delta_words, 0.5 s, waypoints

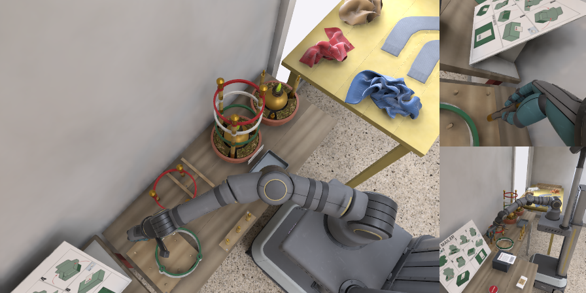R -269 1016 104, 0 100 0, -100 0 -5, 9, tips 13 28 104, 20 50 105, 6 50 105. Base. Camera 1106, -1 92 39, 100 2 0

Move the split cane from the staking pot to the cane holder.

R down 4 close 9t500502500i500499500m500499500 B500500500
